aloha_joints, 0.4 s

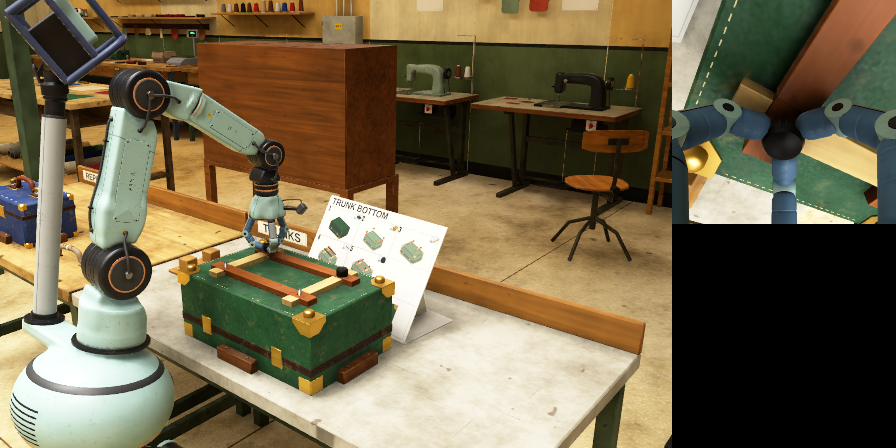R joints 9 -2 117 2 55 169, 355 -55 188, -1 0 -100, -100 -1 1, 21, tips 0 -19 132, 16 9 132, -16 10 132. Torso joints 160. Base. Camera -726 -1255 774, 71 63 -31, 66 -75 -1
[0.160, -0.036, 2.034, 0.041, 0.960, 2.947, 0.15, 0.000, -0.019, 0.132, 0.016, 0.009, 0.132, -0.016, 0.010, 0.132, 0.160, 0.000, 0.000, 0.000]

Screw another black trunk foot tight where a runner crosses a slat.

[0.158, -0.033, 2.033, 0.040, 0.960, 2.878, 0.22, 0.000, -0.025, 0.132, 0.020, 0.012, 0.133, -0.021, 0.012, 0.132, 0.160, 0.000, 0.000, 0.000]
